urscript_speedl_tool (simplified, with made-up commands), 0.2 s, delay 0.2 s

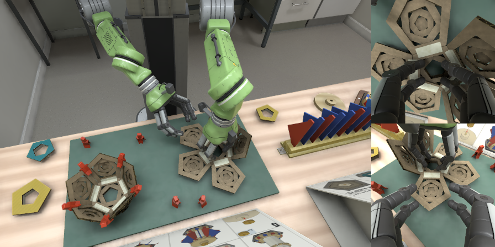R -1 545 397, 64 64 -43, -56 0 -83, 56, tips 18 -36 146, 18 36 146, -18 36 147, -18 -36 146. L 98 570 326, 0 100 0, 82 0 57, 28, tips 18 22 147, 18 -22 147, -18 -22 146, -18 22 147. Base. Camera 609, 1 80 59, 100 -1 0

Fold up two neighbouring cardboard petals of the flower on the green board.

right: speedl(in_tool([-0.022, -0.018, 0.009, -0.08, 0.00, 0.06]), a=5)
right: rq_move(142)
right: set_thumb([0.000, 0.000, 0.000])
right: set_index([0.000, 0.000, 0.000])
right: set_middle([0.000, 0.000, 0.000])
right: set_ring([0.000, 0.000, 0.000])
left: speedl(in_tool([0.000, 0.000, 0.000, 0.00, 0.00, 0.00]), a=5)
left: rq_move(191)
left: set_thumb([0.000, 0.000, 0.000])
left: set_index([0.000, 0.000, 0.000])
left: set_middle([0.000, 0.001, 0.005])
left: set_ring([0.000, 0.000, 0.000])
set_base([0.000, 0.000, 0.00])
